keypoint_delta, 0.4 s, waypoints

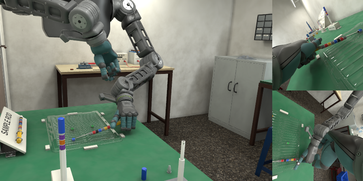R -81 153 747, 31 91 -26, 21 20 96, 12, tips 17 28 106, 17 66 107, 6 44 74, -10 40 66. L -28 339 712, 5 91 -42, -25 42 87, 0, tips 64 -96 80, 23 -47 56, 5 -45 53, -12 -43 47. Base. Camera 328, 1 23 97, 100 -3 0

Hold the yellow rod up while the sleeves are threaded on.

R500500500502501505500499496t500500500i500500500m500499500r500500500 L492501496500501500500501500t500500500i500497499m500497499r500497499 B500500500
